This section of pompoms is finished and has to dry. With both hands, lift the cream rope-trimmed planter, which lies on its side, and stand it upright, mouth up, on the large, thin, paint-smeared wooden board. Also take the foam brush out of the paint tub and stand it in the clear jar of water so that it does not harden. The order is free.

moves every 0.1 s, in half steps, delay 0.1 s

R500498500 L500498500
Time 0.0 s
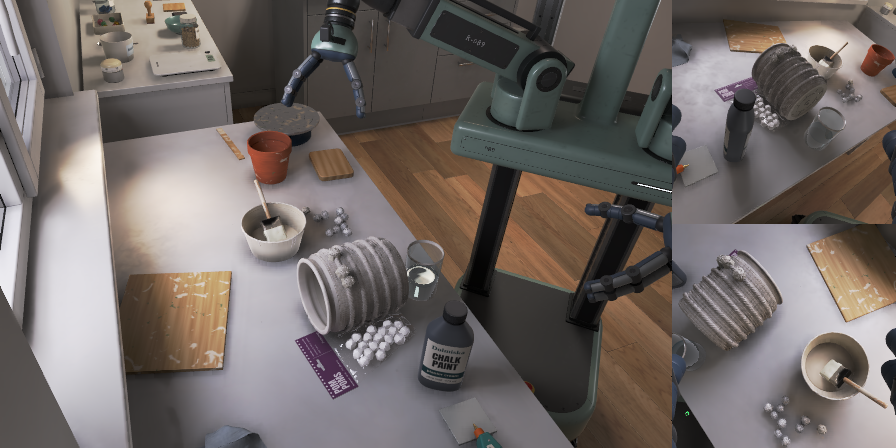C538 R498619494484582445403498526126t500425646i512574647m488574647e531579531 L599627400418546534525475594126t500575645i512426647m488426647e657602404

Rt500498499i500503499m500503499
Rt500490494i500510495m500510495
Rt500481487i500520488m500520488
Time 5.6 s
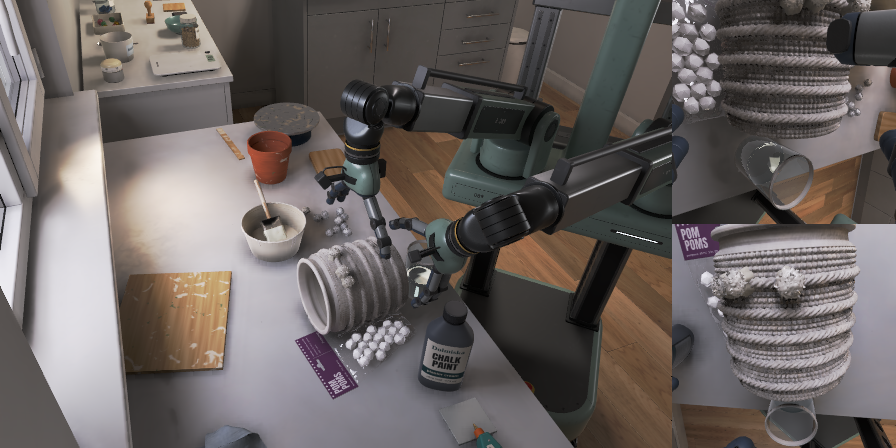C538 R515658446501600493457507590126t500401628i512598632m488598632e532606467 L538665432460578548467438572126t500573646i512428646m488428646e582622418

hold
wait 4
R503520499t500501501i500498501m500498501 L496508507t500497501i500503501m500503501
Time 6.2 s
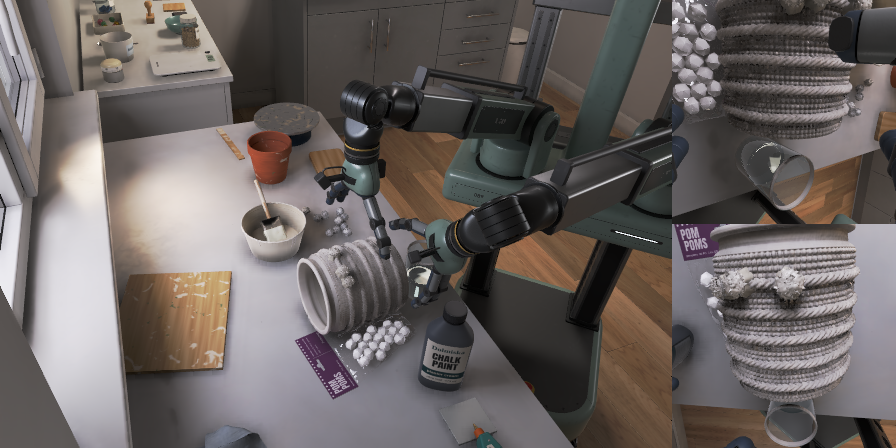C538 R515658446501600493457507590126t500401628i512598632m488598632e532606467 L538665432460578548467438572126t500573646i512428646m488428646e582622418

R501544498t500504503i500496503m500496503 L489520513t500494502i500505502m500505502
R501570498t500501501i500499501m500499501 L482534524t500498501i500502501m500502501
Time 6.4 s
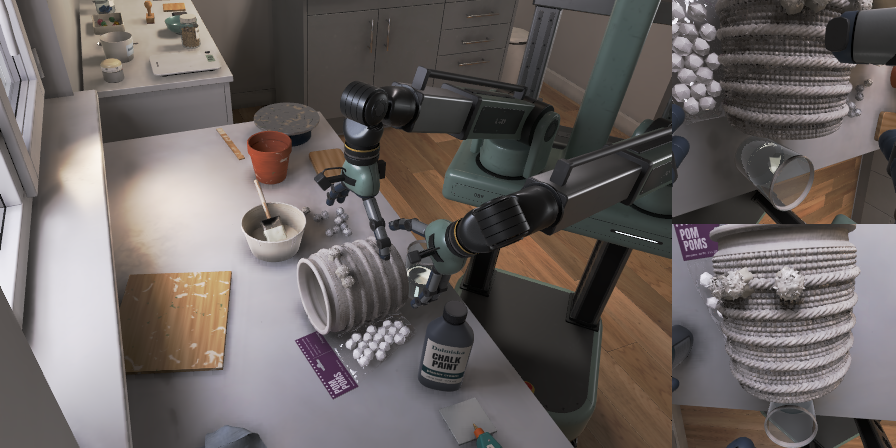C538 R515659446501600493457507590126t500402629i512596632m488596632e532606467 L538665432460578548467438572126t500572646i512429647m488429647e582622418

R501584498i500501500m500501500 L478540529t500501499i500499499m500499499
R501586498t500499500 L478544531i500498499m500498499
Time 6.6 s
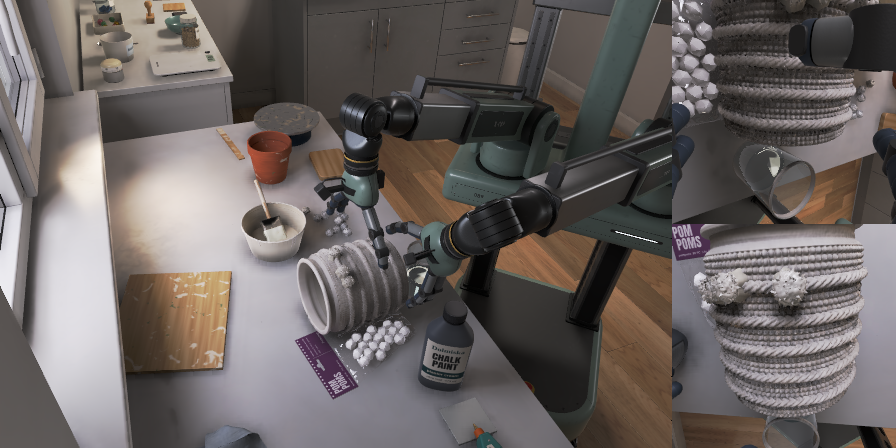C538 R515667446501600493457507590126t500403630i512596633m488596633e532613467 L536669435460578548467438572123t500570647i512430648m488430648e580625421

R503584497 L480544529t500502499
R503576497 L481538526
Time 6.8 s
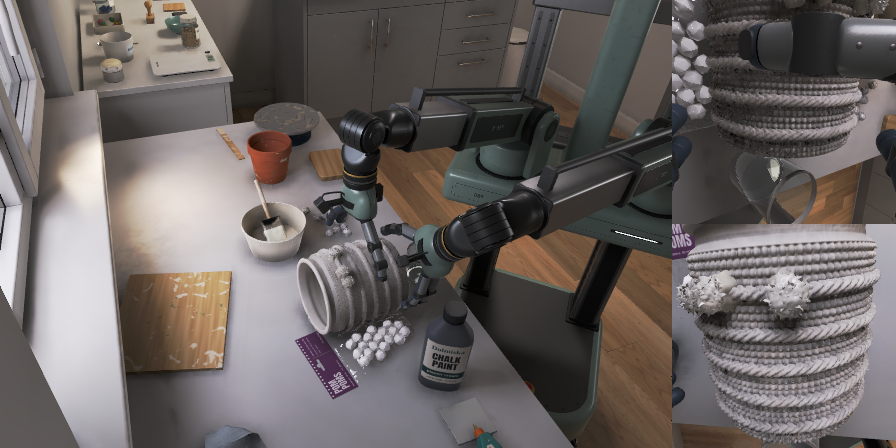C538 R515674446501600493457507590126t500403630i512597633m488597633e532619467 L534673437460578548467438572125t500571646i512429647m488429647e578629423

R504568495 L483534522
R501556496 L486528517
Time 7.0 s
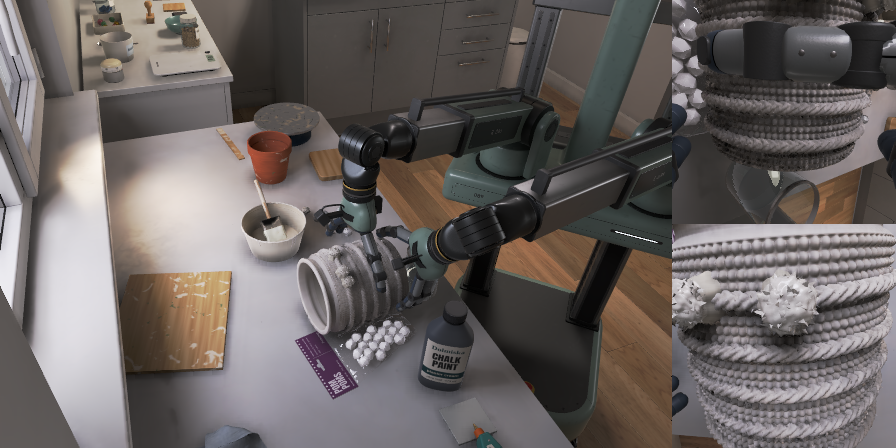C538 R515678446501600493457507590126t500403630i512597633m488597633e532622467 L533675439460578548467438572126t500572646i512429647m488429647e578630424

R501544496 L489522513
R501528498
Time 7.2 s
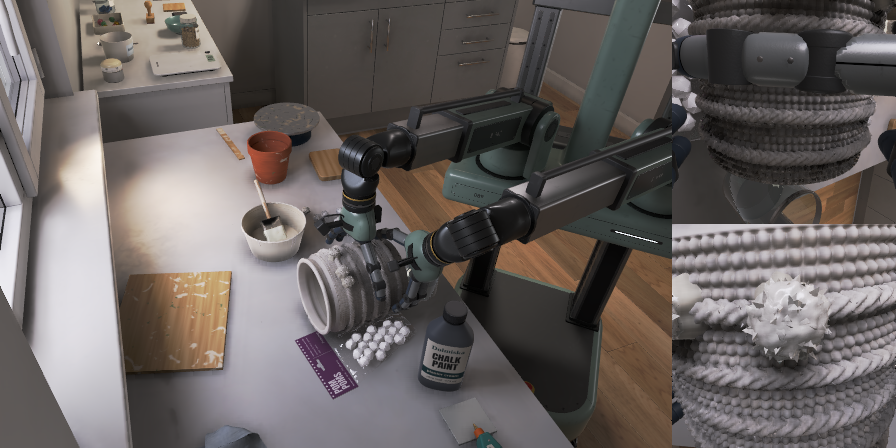C538 R515684445501600493457507590126t500403630i512597633m488597633e532627467 L531678440460578548467438572126t500572646i512429647m488429647e576633425

L498506506
hold
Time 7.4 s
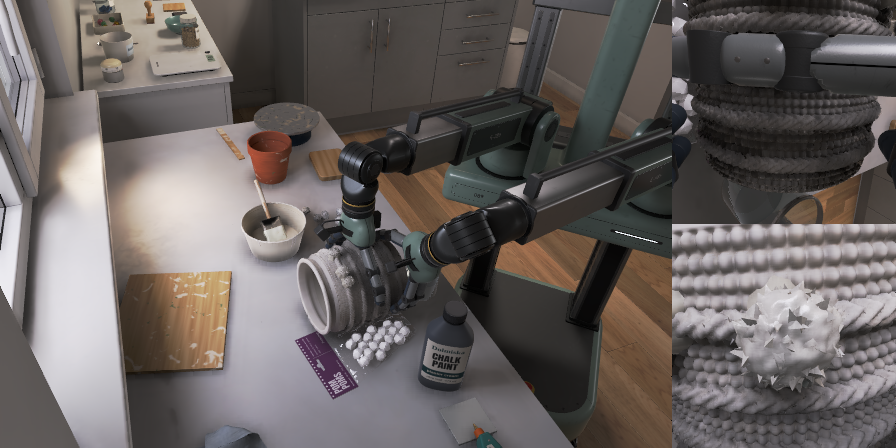C538 R515686445501600493457507590126t500403630i512597633m488597633e532628467 L531679441460578548467438572126t500572646i512429647m488429647e576633426

hold
hold
Rt500507505i500496501m500496501 Lt500495500i500504500m500504500
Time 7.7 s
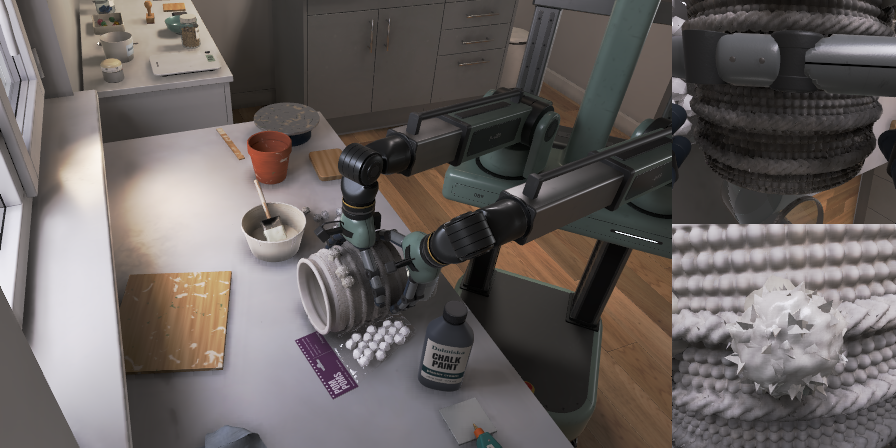C538 R515686445501600493457507590126t500403630i512597633m488597633e532629467 L531679441460578548467438572126t500572646i512429647m488429647e576634426

hold
Rt500506505i500496502m500496502 Lt500496500i500504500m500504500
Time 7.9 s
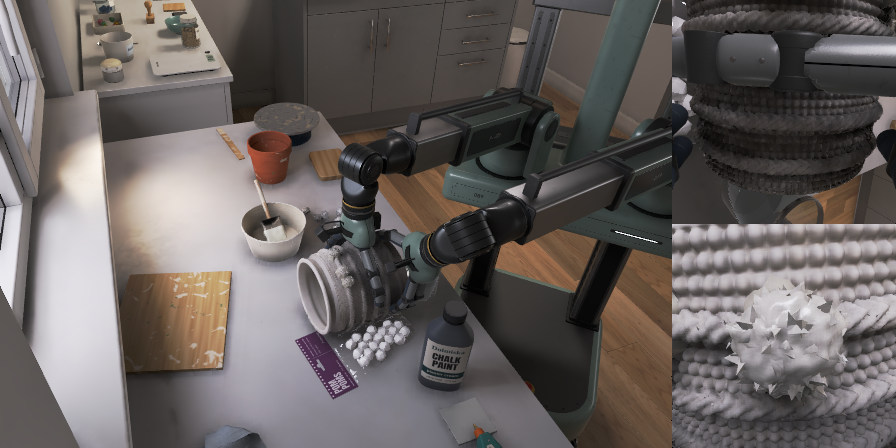C538 R515686445501600493457507590126t500407634i512593634m488593634e532629467 L531679441460578548467438572119t500568646i512432647m488432647e576634426

Rt500504504i500495504m500495504 Lt500497500i500504500m500504500
Rt500504503i500494504m500494504 Li500504500m500504500
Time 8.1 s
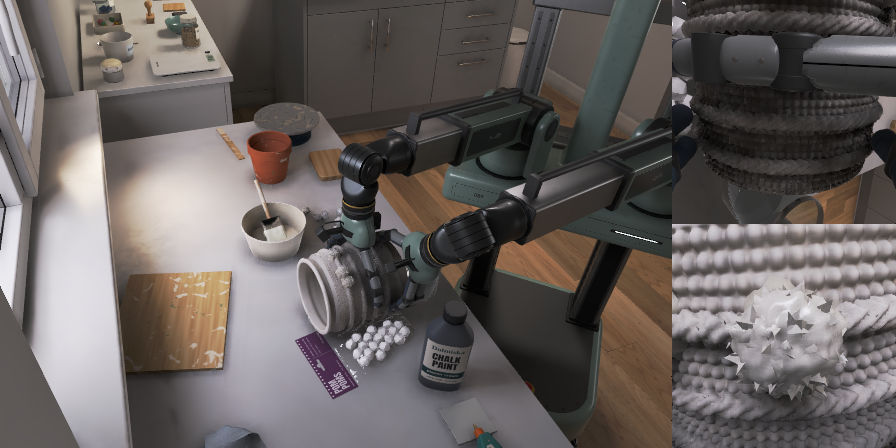C538 R515686445501600493457507590126t500410636i512592635m488592635e532629467 L531679441460578548467438572115t500567646i512435647m488434647e576634426

Rt500507505i500495504m500495504 Lt500497500i500504500m500504500
Rt500507505i500494504m500494504 Li500504500m500504500
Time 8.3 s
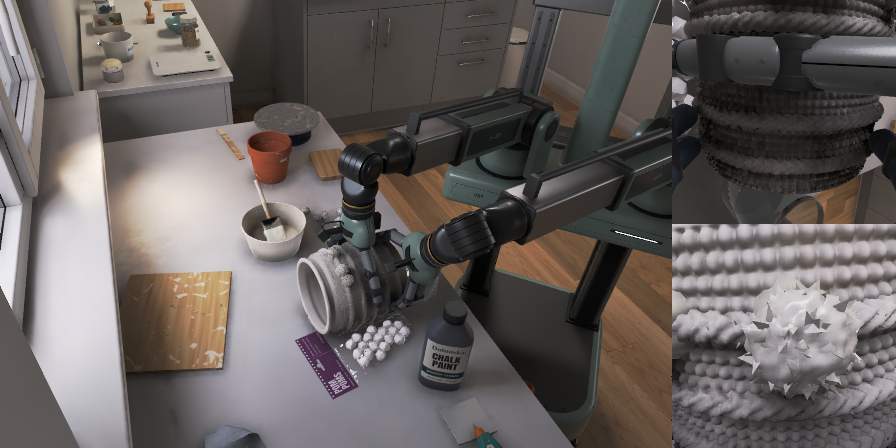C538 R515686445501600493457507590126t500413638i512588638m488588638e532629467 L531679441460578548467438572111t500565646i512437647m488437647e576634426

Lt500497500i500504500m500504500
Rt500506503i500495503m500499500 Lt500497500i500504500m500504500
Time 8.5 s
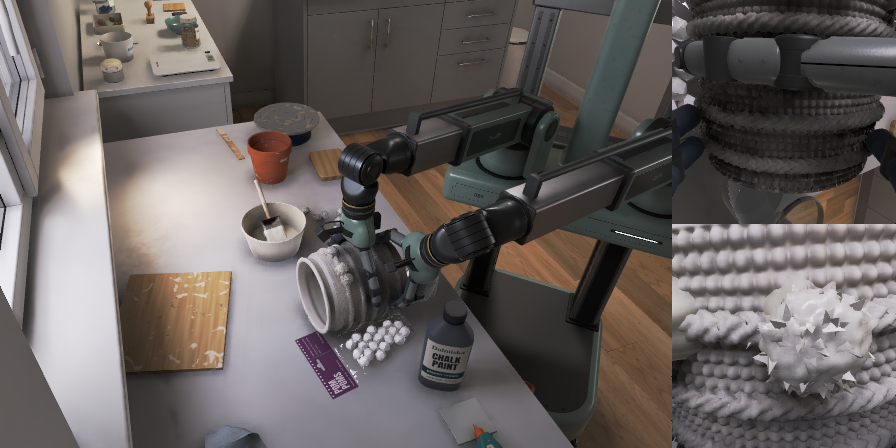C538 R515686445501600493457507590126t500417641i512585640m488586639e532629467 L531679441460578548467438572107t500563646i512440647m488439647e576634426

Rt500502500i500499500m500499500 Lt500497500i500504500m500499500
Rt500510504i500493503m500492504 L500498500t500497500i500504500
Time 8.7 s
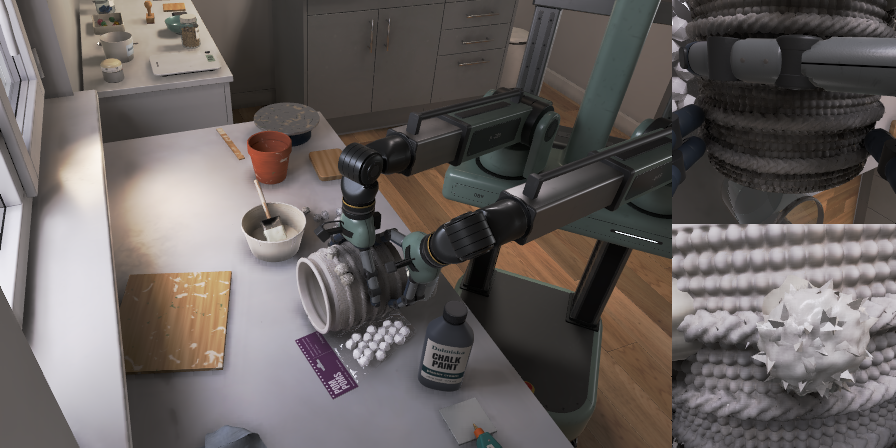C538 R515686445501600493457507590126t500418641i512585640m488586639e532629467 L531679441460578548467438572105t500562646i512442647m488439647e576634426

Rt500519507i500485506m500484507 Lt500502500i500504500
Rt500527509i500479508m500478509 Lt500498500i500501500m500503500
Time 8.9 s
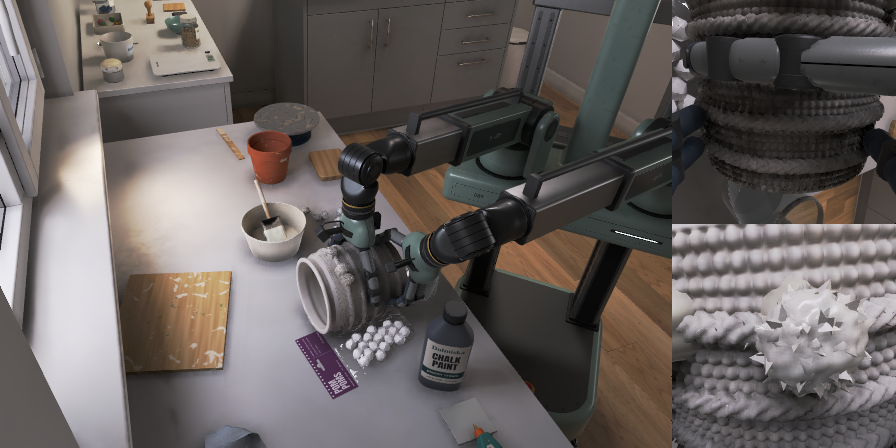C538 R515686445501600493457507590126t500420642i512584640m488585640e532629467 L531679441460578548467438572105t500562646i512443647m488438647e576634426

Lt500494501i500503501m500506501
Lt500494501
Lt500494501i500505501m500505501
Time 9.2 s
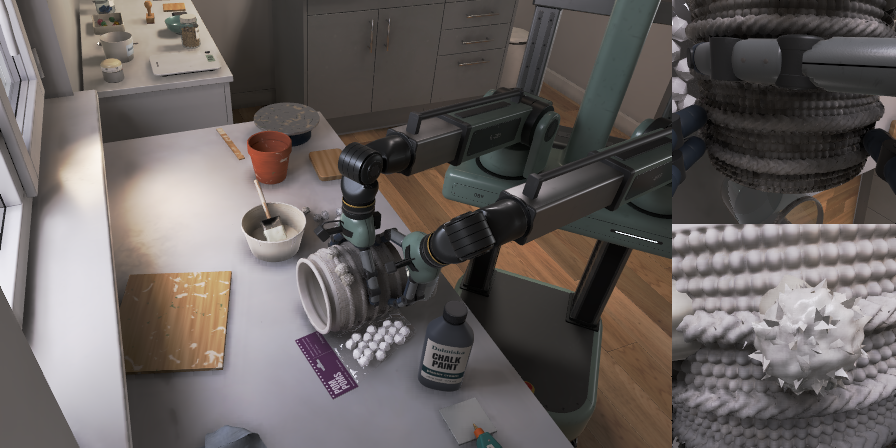C538 R515686445501600493457507590126t500421643i512583641m488584640e532629467 L531679441460578548467438572101t500561646i512443647m488441647e576634426

Li500505500
Lm500504500
hold
Lt500494500m500504500
hold
R503490499 L500490500i500505500m500505500
R498476499499500502500 L497476501497500501500
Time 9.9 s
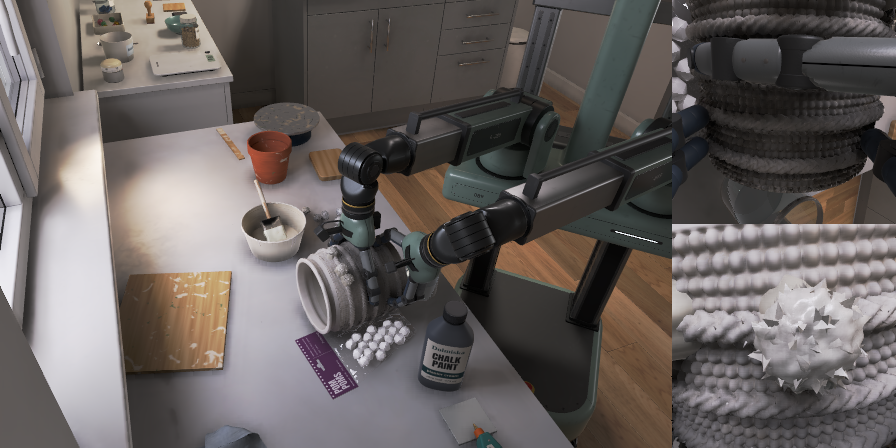C538 R515686445501600493457507590126t500421643i512583641m488584640e532629467 L531679441460578548467438572099t500559646i512444647m488442647e576634426

R488456498494498506500 L489458503494498505500
R473438498488496513500 L475444505488498511500t500495501i500506501m500505501
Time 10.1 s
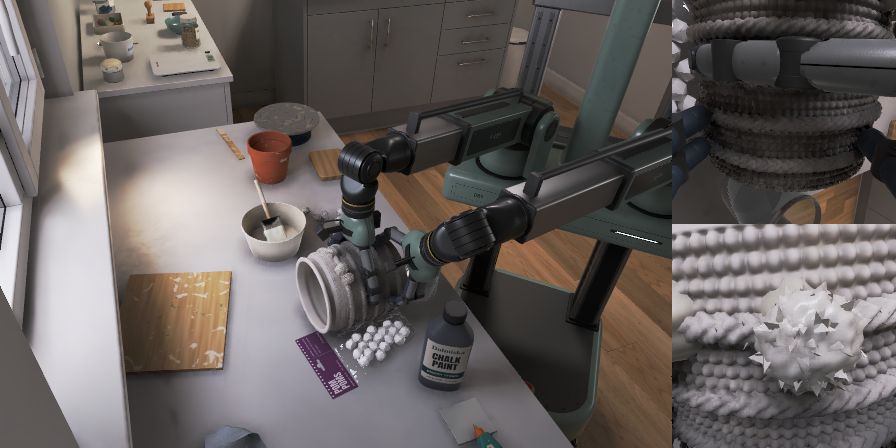C538 R514683445500600492456507590126t500421643i512583641m488584640e532627467 L530676441459578547467439572096t500558646i512445647m488443647e575631426

R459432498481494519500 L462442507481494519500
R442436497475494526500 L448450507475492526500m500506501
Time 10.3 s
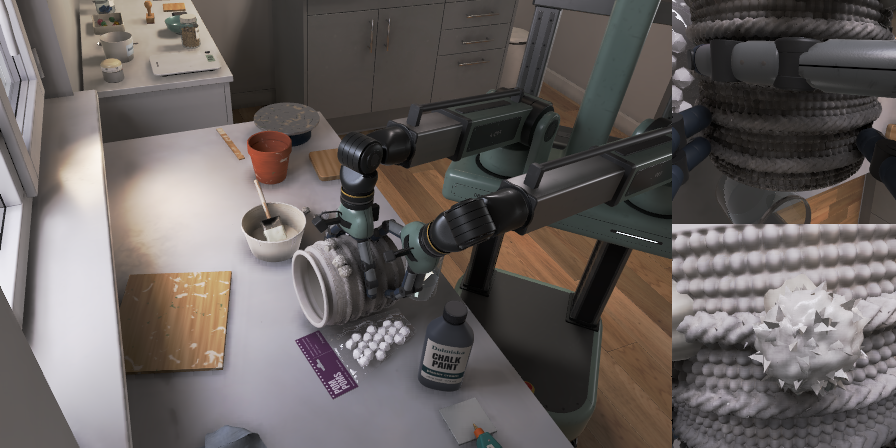C538 R511678445496599488455509589126t500421643i512583641m488584640e532623469 L527672441456578544469441574095t500557646i512446647m488443647e575627428

R432444495471492531500 L437460507471490531500i500506500
R424454495468490534500 L429472507469490532500
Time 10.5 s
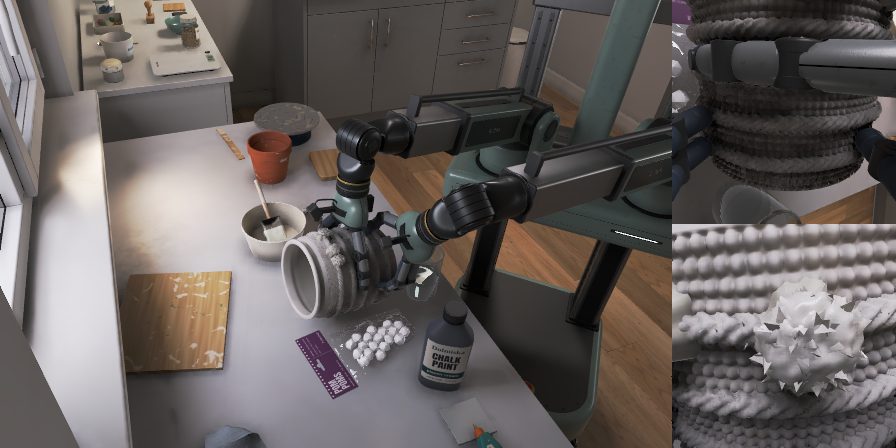C538 R506674444489597480452512587126t500422643i512583641m488584640e531620472 L523668441449578537471444578095t500557646i512446647m488444647e575625432

R420462494466490535500t500523507i500479508 L424484508466490533500t500495500i500505500
R418470493465490537500 L422494507466490535500
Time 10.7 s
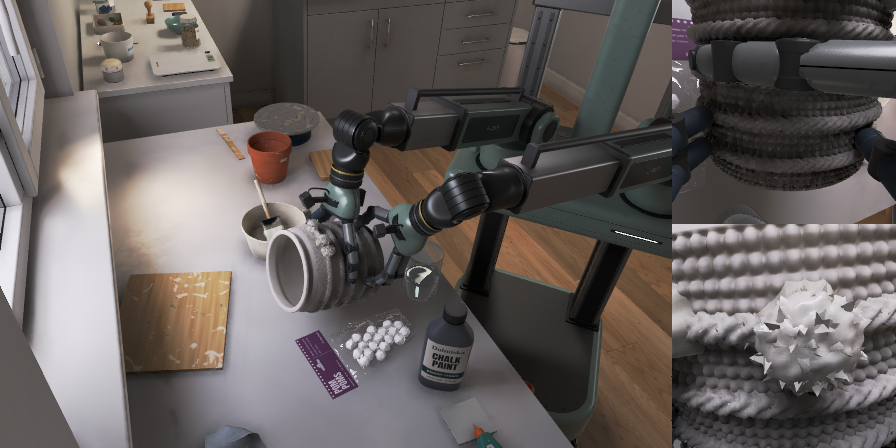C538 R501672444483595474449514585126t500422643i512583641m488584640e531620474 L518667441443576531473448581094t500557646i512447647m488444647e574624435

R418478493465490537500 L420502506466490535500m500504500
R418484493465490537500 L417508503466490535500
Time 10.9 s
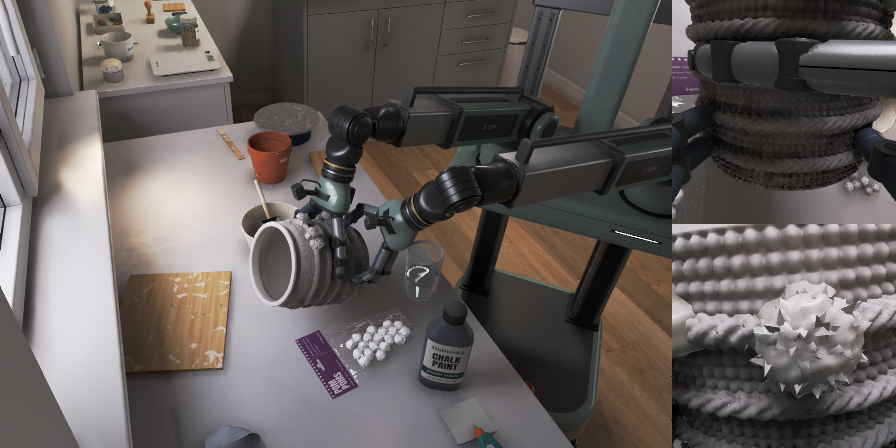C538 R493669443473588462444518581126t500422643i512583641m488584640e529621481 L510666441434572520476455586094t500556646i512447647m488444647e572626442

R416492492463490537500 L415516503466488535500
R416496492463490537500 L413522502465488537500
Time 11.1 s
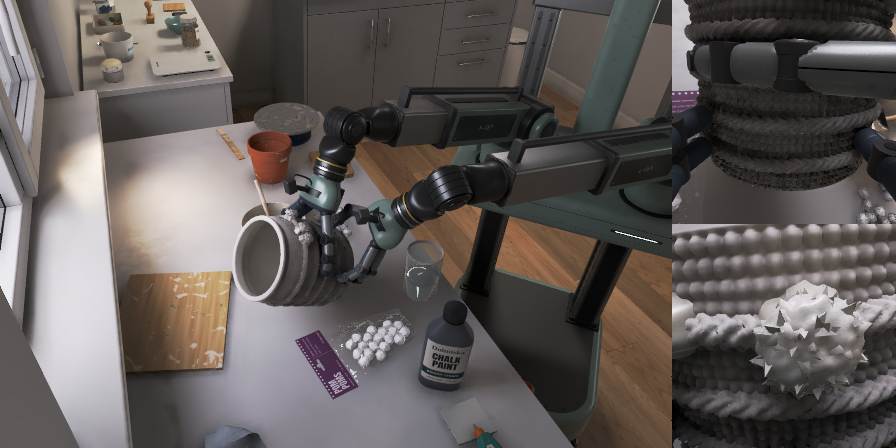C538 R487669442468583455440519578126t500422643i512583641m488584640e528622483 L505667441429569513477459589094t500556646i512446646m488444647e571627444

R416502492463490537500 L412528500465488537500
R416508492465490537500 L412532500466490535500
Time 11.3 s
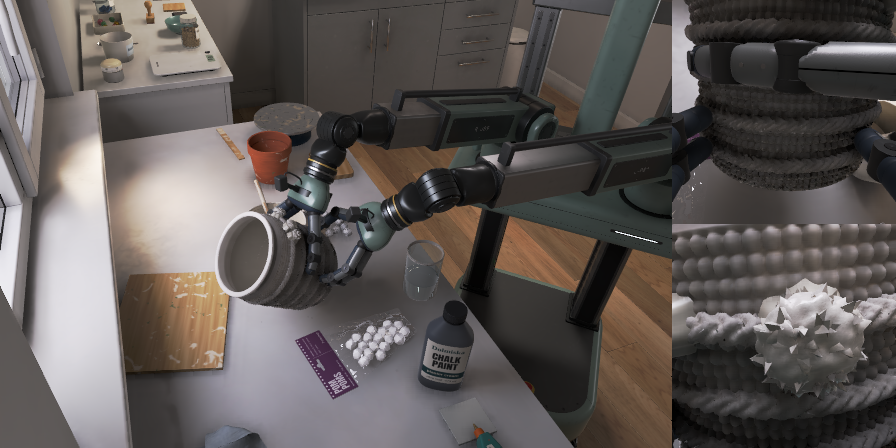C538 R479669441461573444435521573126t500422643i512583641m488584640e524628488 L496669441421561503478468592094t500556646i512446646m488444647e568634450

R416512492466490535500 L413538498466490535500
R421518492466490533500 L413542496468490534500
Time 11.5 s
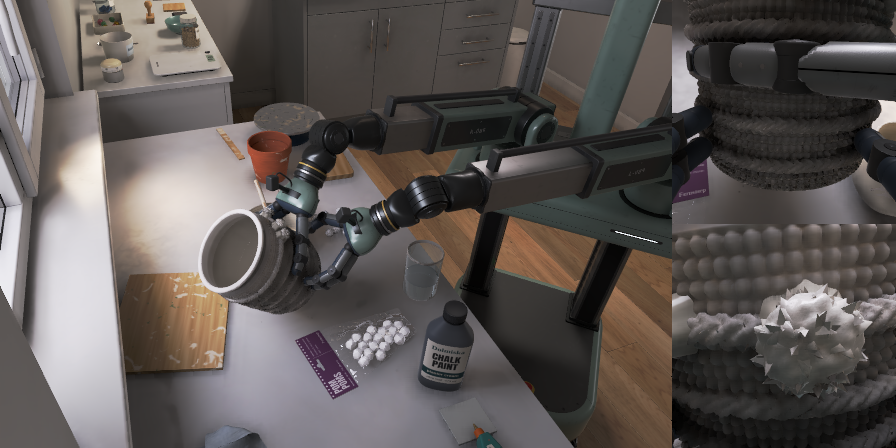C538 R473669440457566438432521570126t500422643i512583641m488584640e522631490 L491671441417555497478473594093t500556646i512446646m488444647e566637452

R427522494469490532500 L420546496471490533500i500506501m500505501
R435526494472492529500 L427546494473492527500
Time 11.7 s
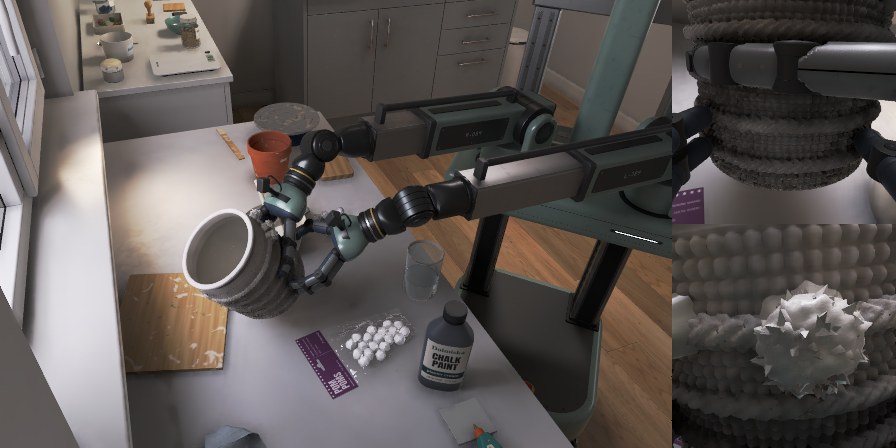C538 R467671439453556431428521566126t500422643i512583641m488584640e518637492 L484674440412547490478479595093t500556646i512446646m488444647e562644455

R445526495476494524500 L437546495476492524500
R455528496479496519500 L447542494481494519500t500497500
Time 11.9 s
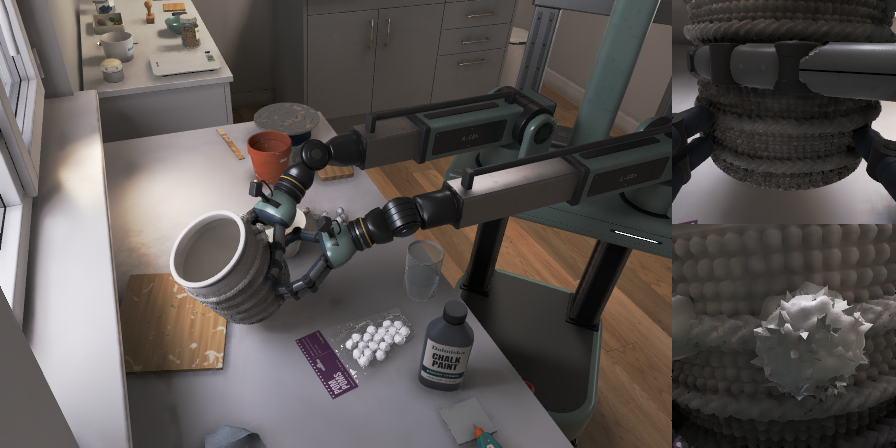C538 R460673438451545425424520562126t500422643i512583641m488584640e513646495 L477678439409538483477486596093t500556646i512446647m488445647e556654458

R465528497484496516500 L459540496484494516500m500504500
R473528498488498511500t500521506i500477508m500479508 L468538496490496512500
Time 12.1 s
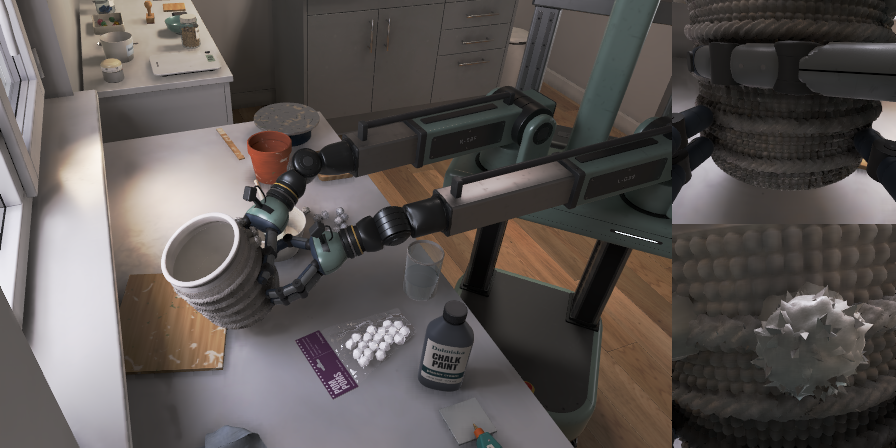C538 R457675438450540423423519560126t500422643i512583641m488584640e511649495 L474681439408534481476488596093t500556646i512447647m488445647e555657459

R482522498491498508500 L476530497493498508500
R490514499 L486520498m500502500
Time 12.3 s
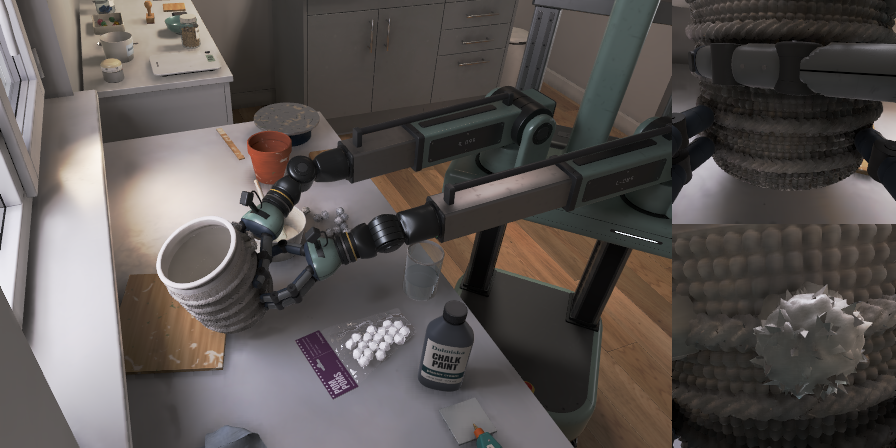C538 R455678438449536422422518559126t500422643i512583641m488584640e509653496 L472684438407530479475491596093t500556646i512447647m488446647e553661460

R498504499497500501500
hold
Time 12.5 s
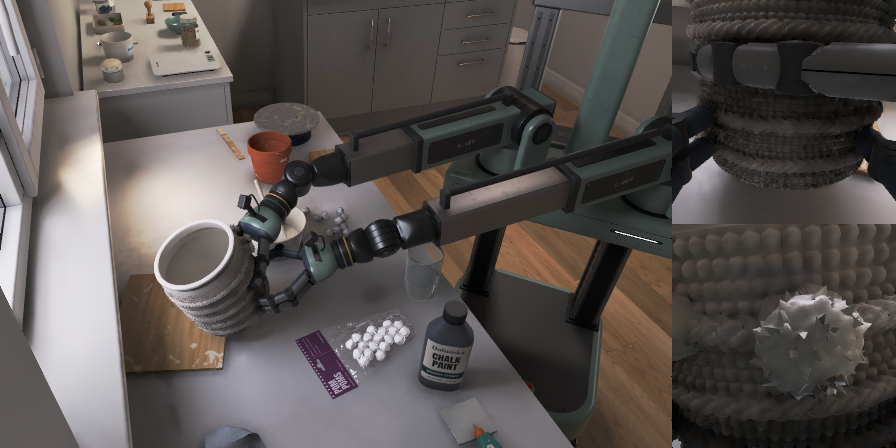C538 R454679438449534421421518559126t500421643i512583641m488583641e508656496 L470685438407529478475491596093t500556646i512447647m488445647e551665460

R504496499
Li500504500
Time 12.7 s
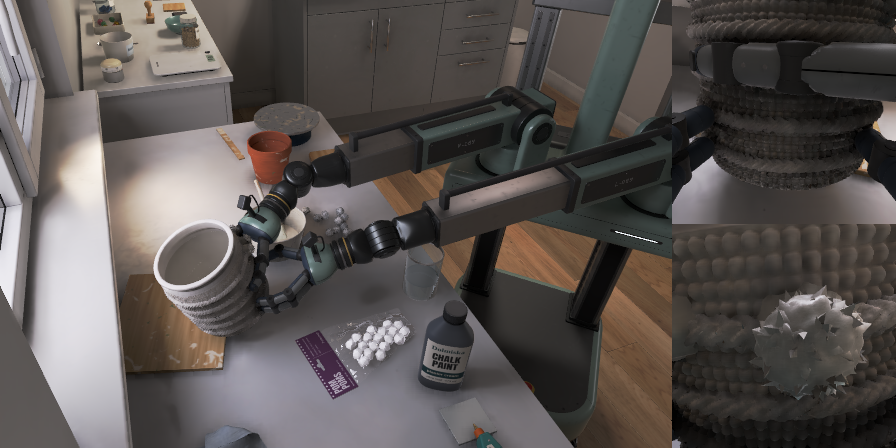C538 R453679438449534421421518559126t500421643i512583641m488583641e508656496 L470686438407529478475491596093t500556646i512447647m488445647e551665460

R505498497 L501500498
R505500497 L501504498
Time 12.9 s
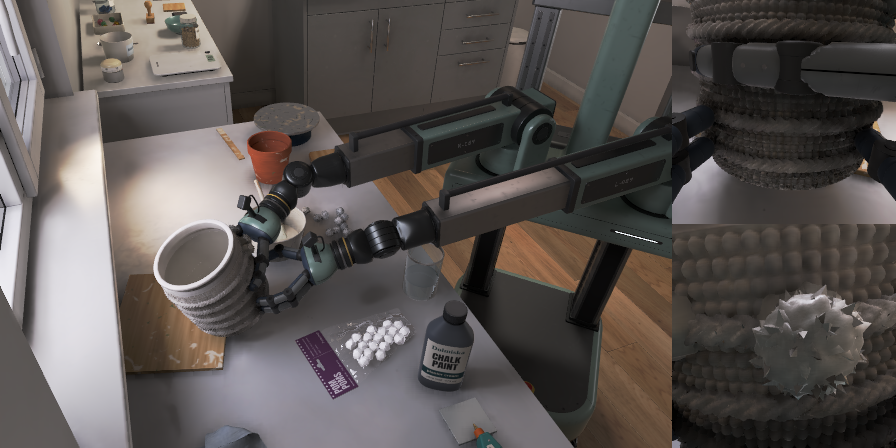C538 R453679438449534421421518559126t500421643i512583641m488583641e508656496 L470686438407529478475491596093t500556646i512447647m488445647e551665460

R505506497 L501508498t500494500i500507500m500505500
R507508498 L501512498
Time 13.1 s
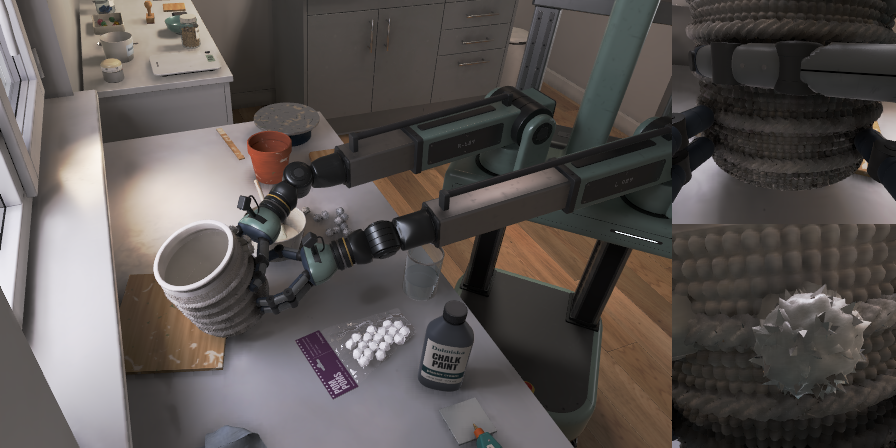C538 R453679438449534421421518559126t500421643i512583641m488583641e508656496 L470686438407529478475491596093t500556646i512447647m488445647e551665460

R506510500 L500512500
R506508500 L500512500
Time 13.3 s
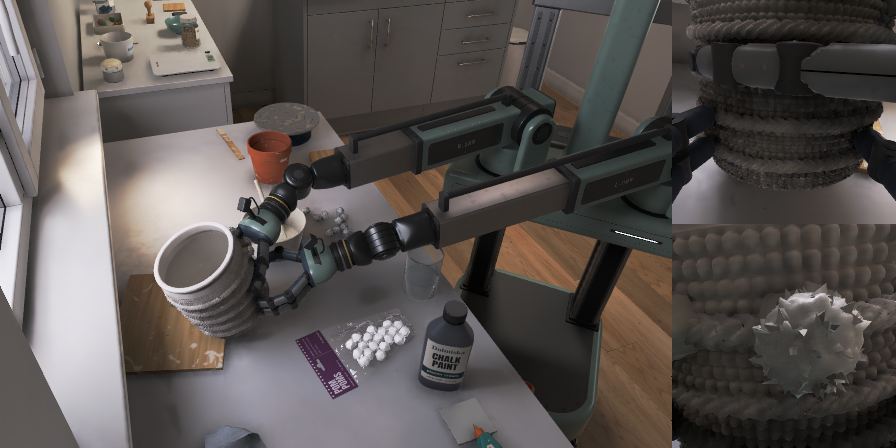C538 R454681438449534421421518559126t500421643i512583641m488583641e508657496 L470687438407529478475491596092t500556645i512448646m488446646e551666460

R504508499 L500510500
R504506499 L500510500
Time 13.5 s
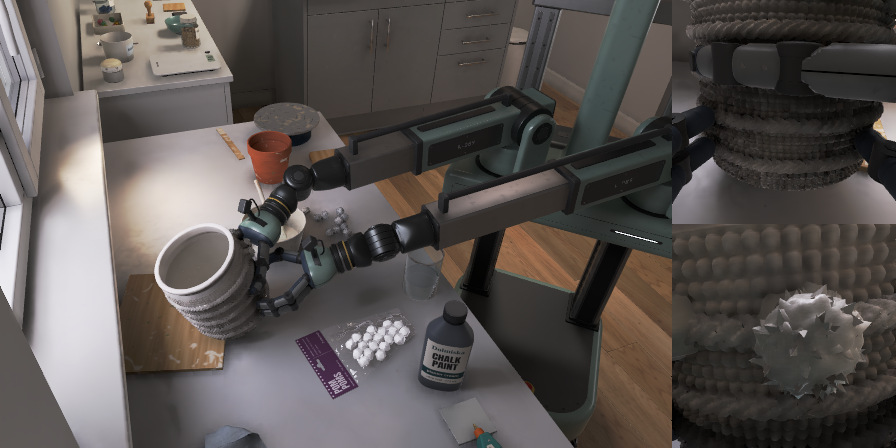C538 R454682438449534421421518559126t500421643i512583641m488583641e508658496 L470688438407529478475491596092t500556645i512448646m488446646e551667460

R505506497 L500508500
hold
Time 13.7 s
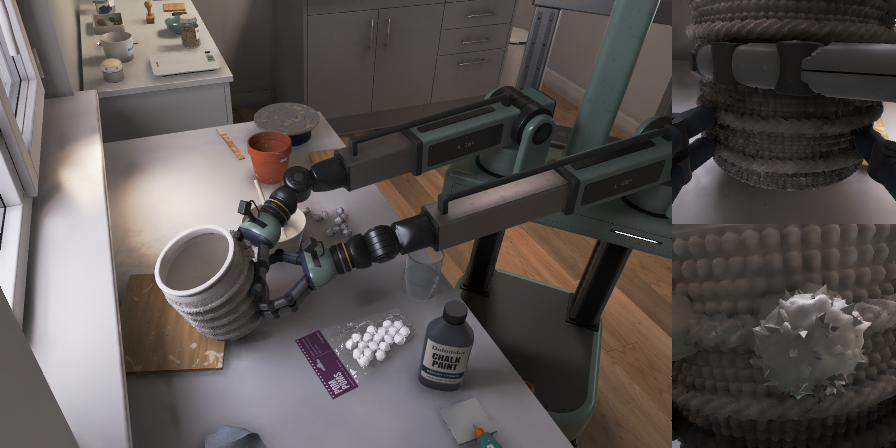C538 R453682438449534421421518559126t500421643i512583641m488583641e508659496 L470689438407529478475491596092t500556645i512448646m488446646e551668460

hold
hold
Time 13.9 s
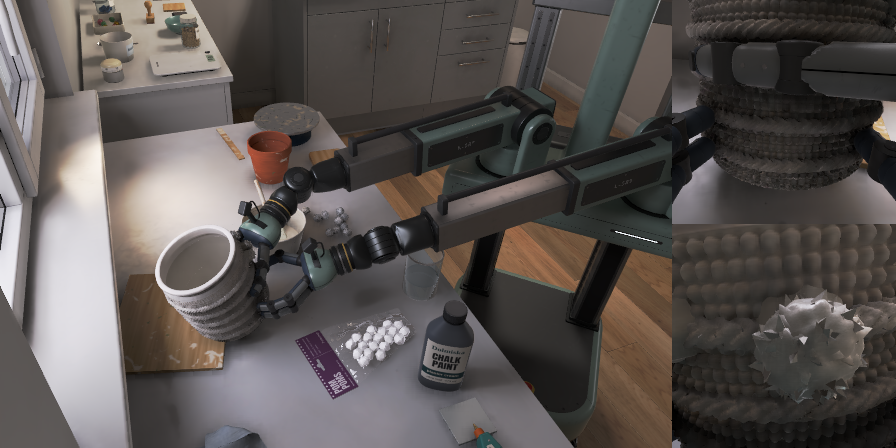C538 R454683438449534421421518559126t500421643i512583641m488583641e508659496 L470689438407529478475491596091t500555645i512448646m488446646e551668460

R497502495497504501500t500520506i500479507m500481507 L507500498t500496501i500505501m500503501
R490504493497508503500t500516506i500482507m500484506 L513502498t500499500i500502500m500501500
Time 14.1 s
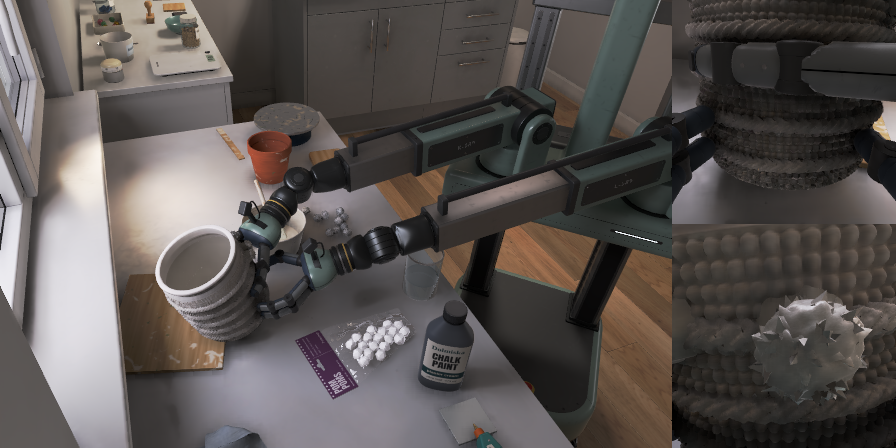C538 R454683438449534421421518559126t500421643i512583641m488583641e508659496 L470689438407529478475491596091t500555645i512448646m488446646e551668460

R483508488496512507500t500514505i500484506m500486505 L525502495t500502500i500499500m500499500
R475510486496514511500t500514505i500486506m500489505 L534502492t500505500i500494500m500496500
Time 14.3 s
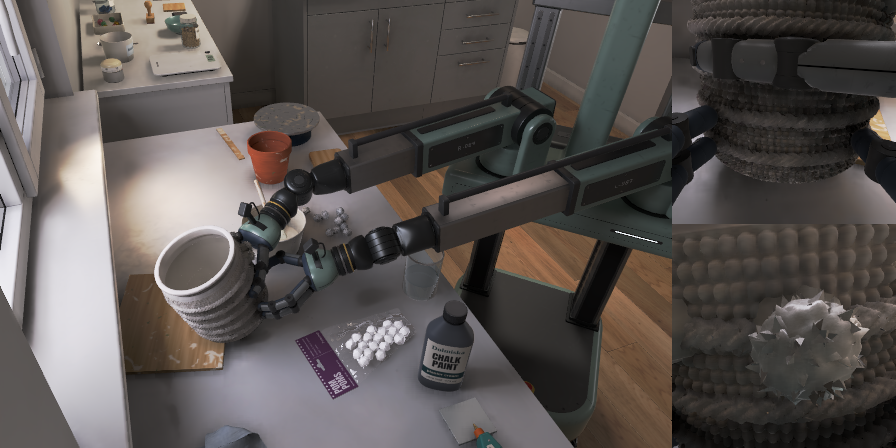C538 R453683437446533422422517561126t500420642i512582641m488582641e508660496 L471690438407529479475491596088t500554645i512450647m488447647e551668460

R467512485496518513500t500513505i500488505m500491504 L545502489501500498500t500517500i500482500m500484500
R464512482495520515500t500512505i500489505m500492504 L554502488t500517501i500480500m500481500
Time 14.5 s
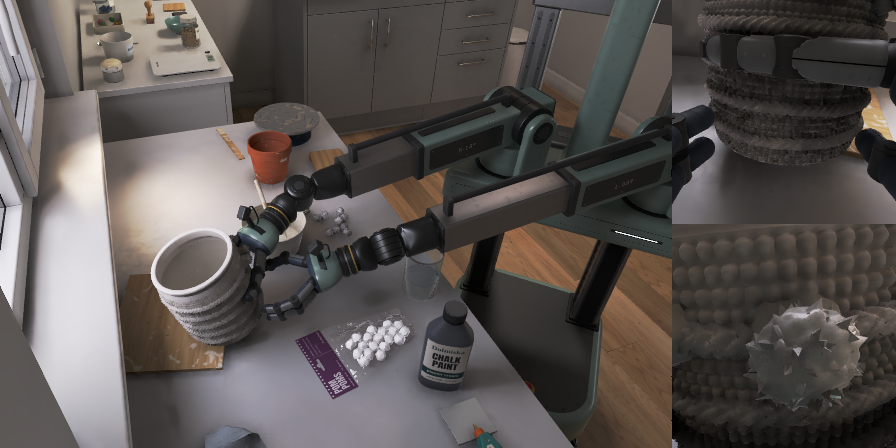C538 R450684436443530424424516563126t500419642i512581642m488582641e508662494 L474690438407529479475491596096t500558646i512445647m488444647e553668459

R462514482495520517500 L561502486500502494500
R463514478494520519500i500490504m500492503 L566504483500502492500t500505500i500492499
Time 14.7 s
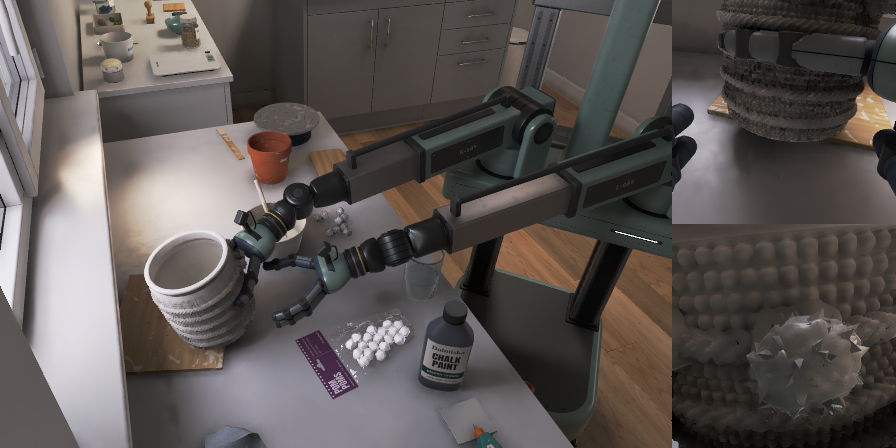C538 R447685435437526427427513567126t500419642i512582642m488582641e508664491 L478690437407529479475491596124t500571646i512431647m488430647e557668459

R462514480496520518500t500512505m500493503 L566506483499504489500t500503499i500497500m500498500
R465514478496520518500 L564506483500504487500
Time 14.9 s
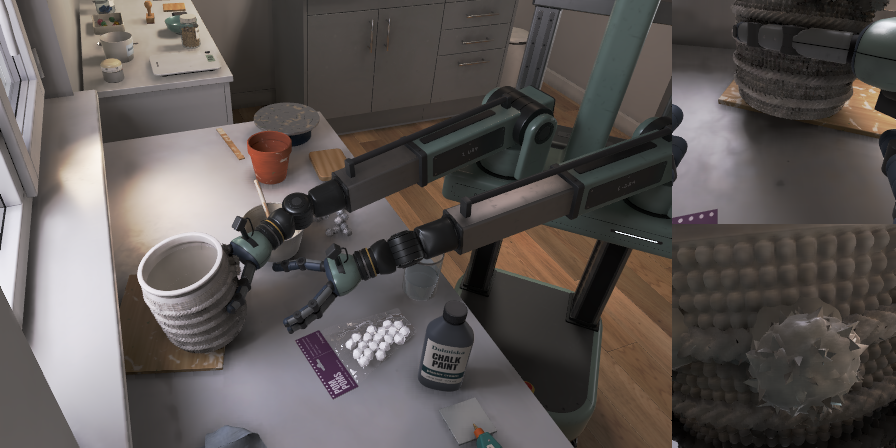C538 R443686433431520431431510572126t500419642i512581642m488582641e507669487 L484691435408532480476492597126t500573646i512426646m488426646e564667457

R469510480498518514500i500491504m500494503 L561506479498504485500
R474510483496514511500 L555506480500504481500
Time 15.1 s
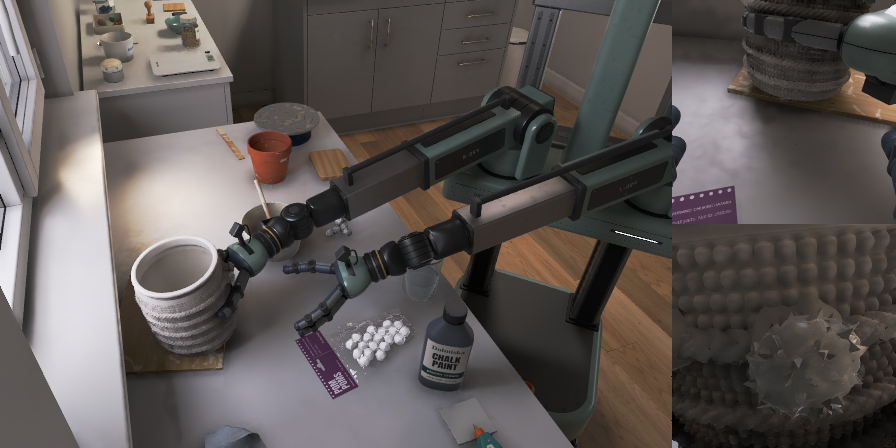C538 R440687431426516434434508575126t500419642i512581642m488582641e507672483 L489692434409536481477493597126t500575645i512425647m488426647e568666456

R481508488497510510500 L550506480500504479500
R488506492497508510500 L544506480500506479500
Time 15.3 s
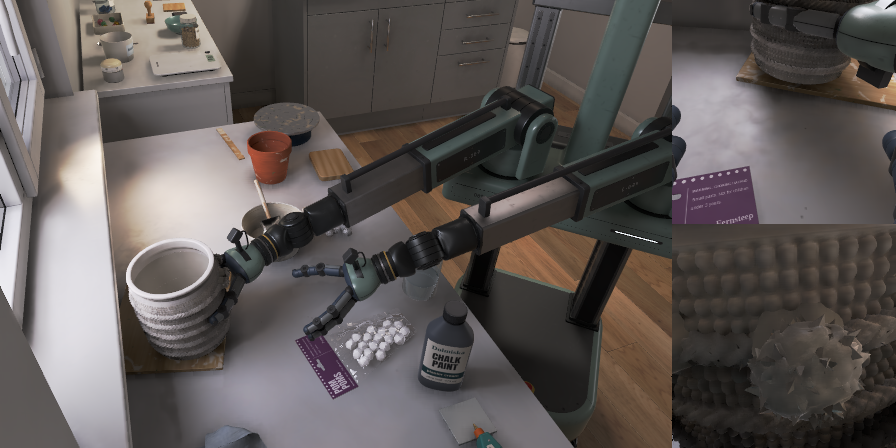C538 R438688430424514436437507577126t500419642i512582641m488582641e506674481 L493693433411541482478495597126t500575645i512426647m488426647e571664454

R494506494497506510500 L538506480499506477500
R495506494497504510500 L531506482499506477500
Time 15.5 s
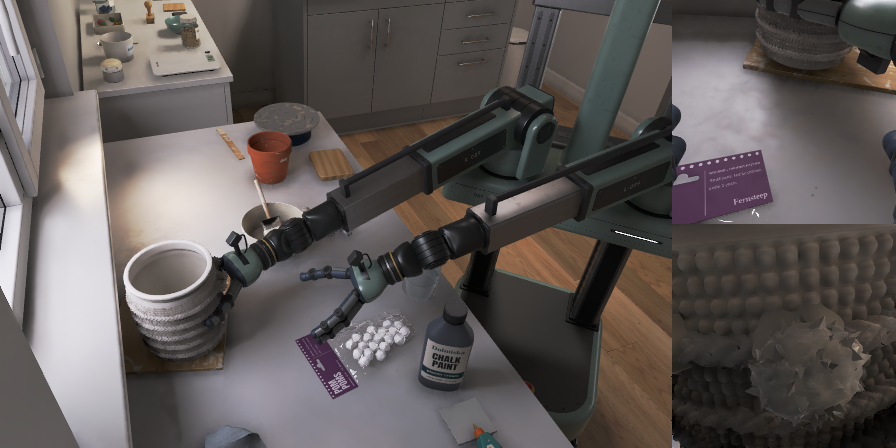C538 R437689430423512437438506578126t500419642i512582641m488582641e506675481 L496693431412545483479496598126t500575645i512426647m488426647e572663453

R499506496497502510500 L524504484500506479500
R503504499496502511500 L519502485500504481500
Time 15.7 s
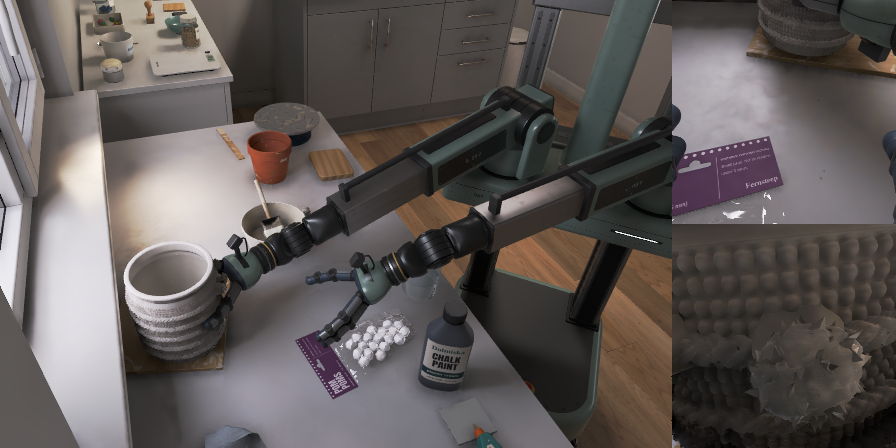C538 R437689429422509438438505579126t500419642i512582641m488583641e506677480 L498694430415550484480497598126t500575645i512426647m488426647e573661451

R504504499497502510500 L514502490500504485500
R504504501495500509500 L511502493499502489500
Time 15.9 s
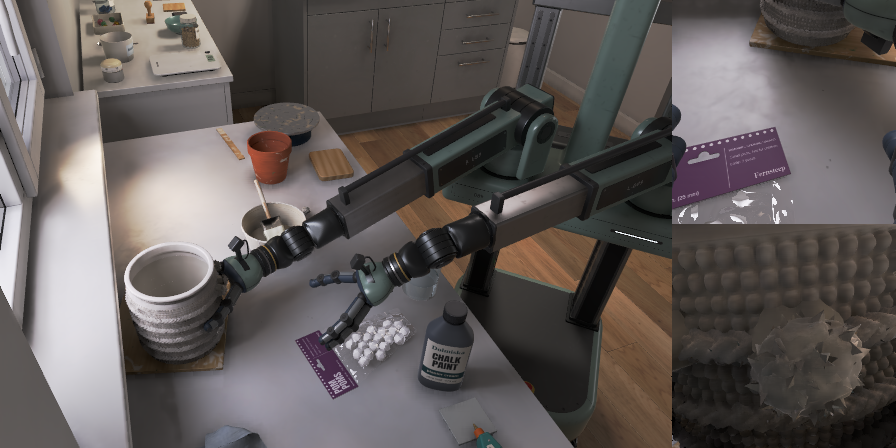C538 R437690429421505439439503579126t500419642i512582641m488583641e506680479 L500695429418555485481498598126t500575645i512426647m488426647e573658449

R504504501
R504502501499500504500
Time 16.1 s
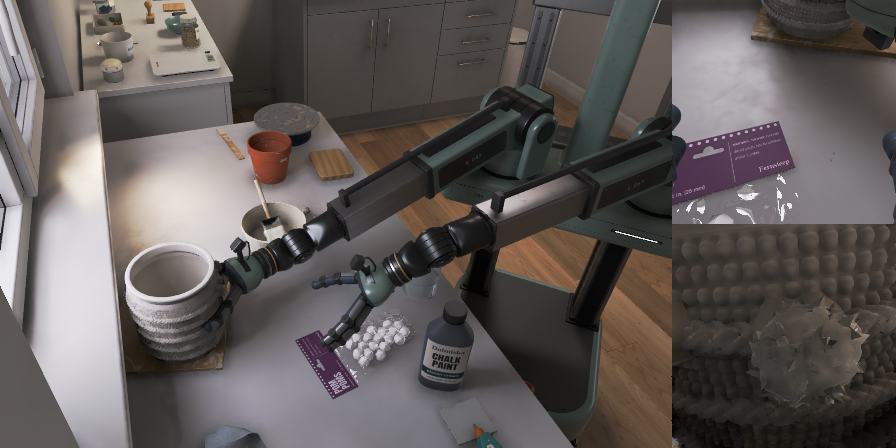C538 R437690429421503438438503579126t500419642i512582641m488583641e506681479 L501695429419557486482499598126t500575645i512426647m488426647e573658449

hold
hold
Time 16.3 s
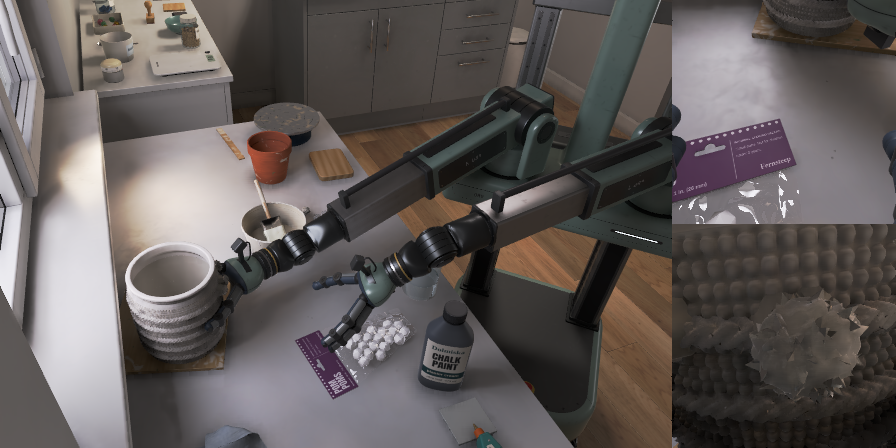C538 R438690429421502438439503579126t500419642i512582641m488583641e506681479 L501695428419557486482499598126t500575645i512426647m488426647e573658449

hold
Rt500512505m500494502
Rt500506503i500495502m500497501
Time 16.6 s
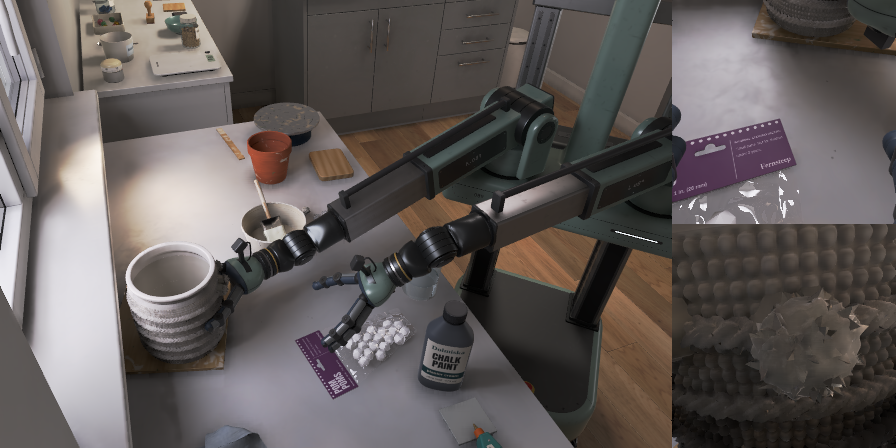C538 R438690429421502439439503579126t500419642i512582641m488583641e507681479 L501695428419557486482499598126t500575645i512426647m488426647e573658449

Rt500499500i500499500m500500501
Rt500498499i500502499m500502499
